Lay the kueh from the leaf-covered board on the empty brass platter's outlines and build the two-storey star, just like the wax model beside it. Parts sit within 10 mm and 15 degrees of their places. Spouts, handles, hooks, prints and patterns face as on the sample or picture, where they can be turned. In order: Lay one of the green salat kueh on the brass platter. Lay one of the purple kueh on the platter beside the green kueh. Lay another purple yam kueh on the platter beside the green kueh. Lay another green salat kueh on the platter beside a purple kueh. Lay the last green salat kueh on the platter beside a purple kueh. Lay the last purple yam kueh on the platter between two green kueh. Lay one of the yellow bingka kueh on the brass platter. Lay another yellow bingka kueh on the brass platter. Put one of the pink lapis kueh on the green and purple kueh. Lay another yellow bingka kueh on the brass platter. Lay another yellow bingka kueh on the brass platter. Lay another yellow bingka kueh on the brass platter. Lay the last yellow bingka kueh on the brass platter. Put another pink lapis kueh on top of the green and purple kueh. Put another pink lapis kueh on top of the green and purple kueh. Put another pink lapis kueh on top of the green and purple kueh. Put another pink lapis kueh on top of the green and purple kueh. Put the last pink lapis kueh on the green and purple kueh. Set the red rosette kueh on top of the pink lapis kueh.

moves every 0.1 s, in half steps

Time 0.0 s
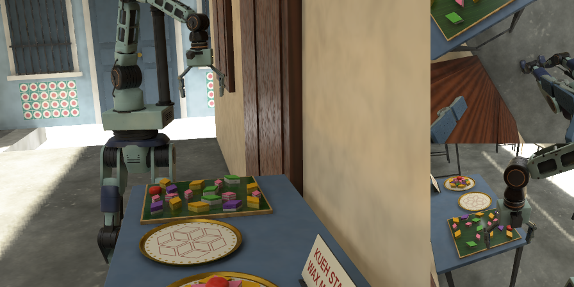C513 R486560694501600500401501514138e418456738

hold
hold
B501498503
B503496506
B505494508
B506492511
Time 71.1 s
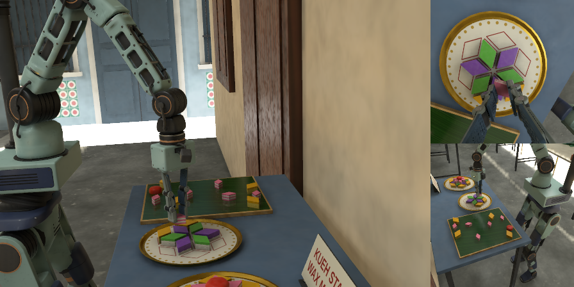C513 R472609523500600500426500433021e421471544

R500518500
R498536499
R498536499
R500524500500502500509
R499512502
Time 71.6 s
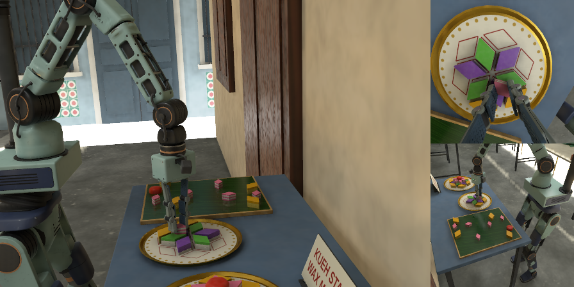C513 R472616523500600500425500434027e425475542

R500504500500500500500
hold
R500496500
R500476500
R501456503500500500540
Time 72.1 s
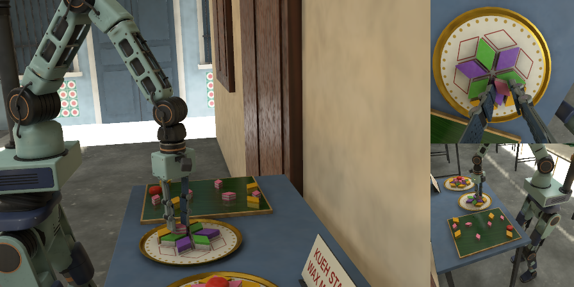C513 R472613523500600500425500433031e424474543

R497458516500494500540
R493476532500488500540
R490488557499480502540
R487494578499476502531
R482496593500474500500
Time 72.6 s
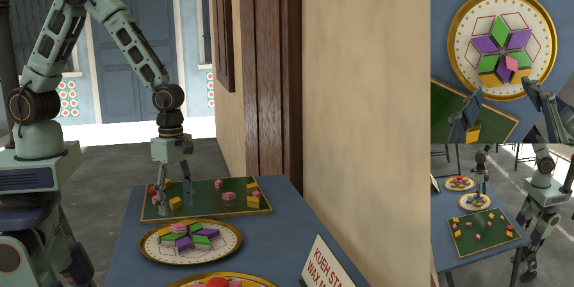C513 R469608537500600499437499422082e419468550

R480498601502474501500
R481500606502474501500
R481500606502474501500
R481500606500474500500
R481500604500476500500
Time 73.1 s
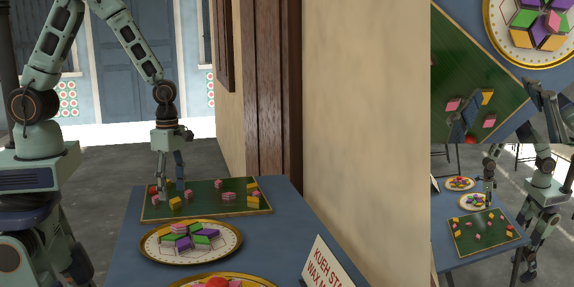C513 R464607566500600499458499409082e416465562

R481500606502474501500
R480500603502474501500
R481500604502474501500
R481502606502476501500e502502534
R481502606502474501500e503506535
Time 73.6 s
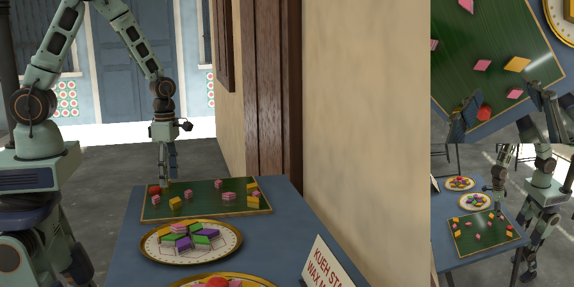C513 R459608594500600499481499402082e416464574

R481502604502474501500e505506540
R481502606502474501500e506508543
R481502604500474500500e506510543
R483504596501474498500
R485506579503476499500
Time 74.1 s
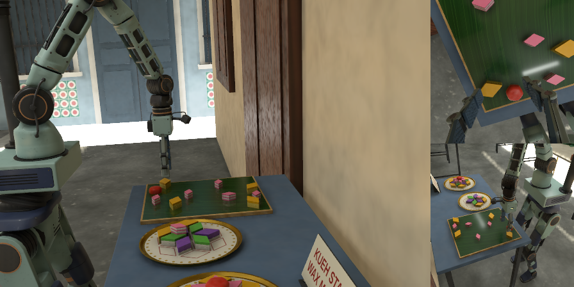C513 R454608622500600499506499400082e417467586

R490510557502480501500
R494512537502484501500
R497506521
hold
R500500500
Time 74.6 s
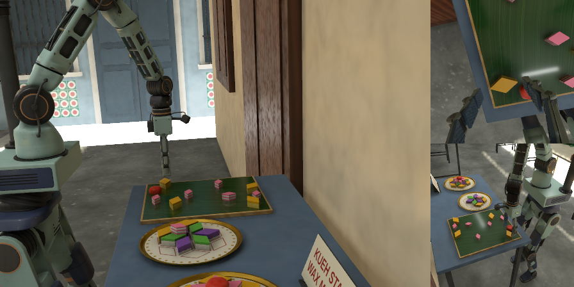C513 R452610629500600500515500401082e419469590

hold
R501504498
R502522496
R500542496
R501548498
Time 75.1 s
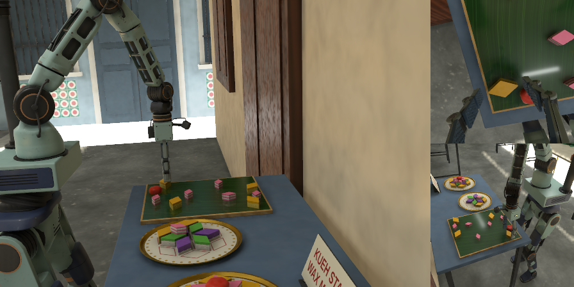C513 R453616628500600500515500401082e422472592

R500540500
R500522500
R500506500
hold
R500500500500498500479
R500500500
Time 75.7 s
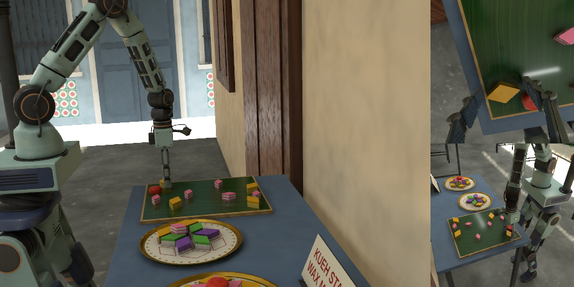C513 R453620628500600500515500401081e425475594

R500500500500500500500
hold
hold
hold
hold
hold
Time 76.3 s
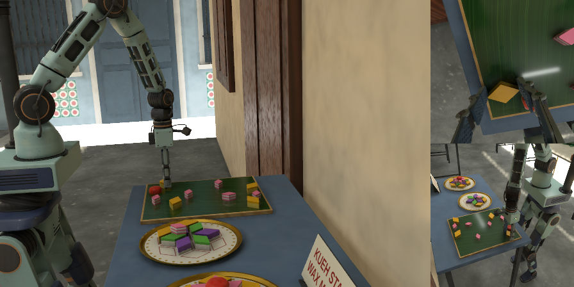C513 R453620628500600500515500401061e425475594

R500476500
R501454498
R507456486500496500500
R512472470500492500500
R524484449500490500500
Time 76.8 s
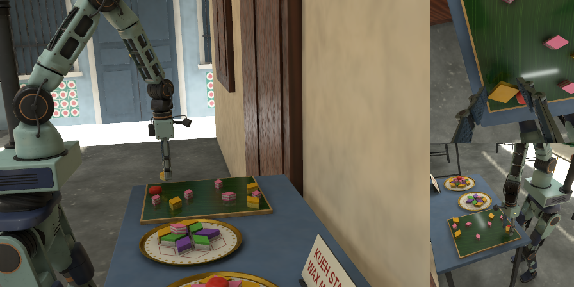C513 R454612625500600500518500402061e421470589

R531492431499488502500
R538496416499486502500
R541498409500484500500
R542498407500484500500
R541500409500484500500
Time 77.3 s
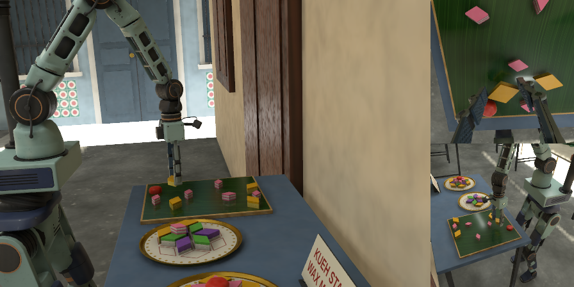C513 R464611603500600500531500405061e423469574

R543500405498486499500
R543500405498486499500
R542500407500484500500
R542500407500484500500
R542502407498486499500
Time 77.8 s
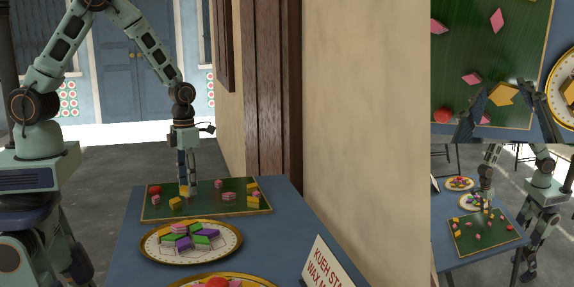C513 R476611577500600501545501411061e426471558

R542502407498486499500e510518443
R542502407498486499500
R543500405500484500500
R541502409500484500500
R541504409498486499500
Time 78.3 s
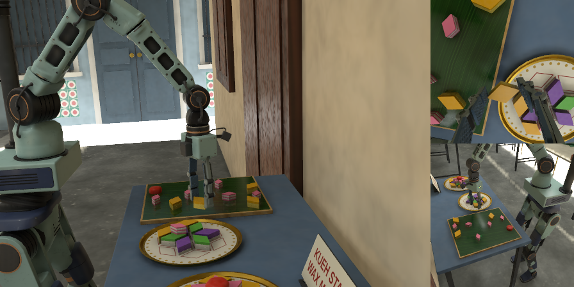C513 R487611552499600500557501418061e428477543

R538506416498486499500
R534508430498486499500
R524512449499488497500
R515516467500490500500
R508510484
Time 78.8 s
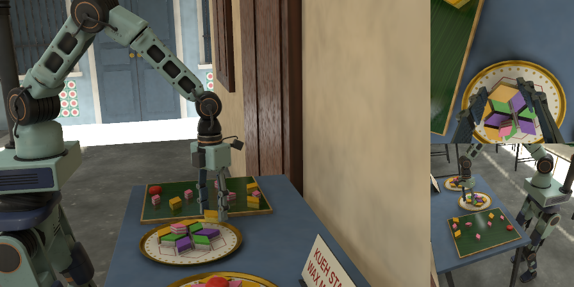C513 R495614535499600500566501425061e431485533

hold
hold
R500500500499500497500
R500500500
hold
